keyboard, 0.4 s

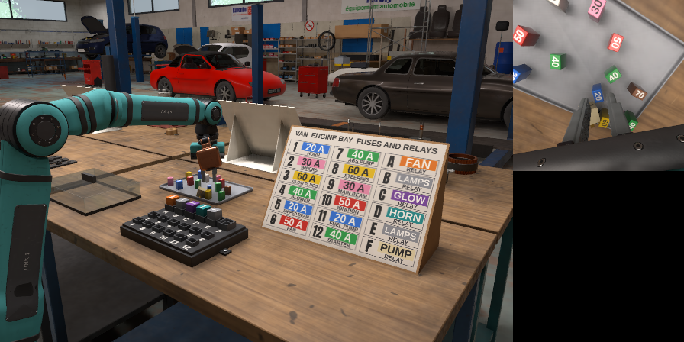R -163 422 1347, 1 100 0, 100 -1 5, 24. Base. Camera 483, 0 28 96, 100 1 0

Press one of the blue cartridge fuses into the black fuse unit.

> f17 w3
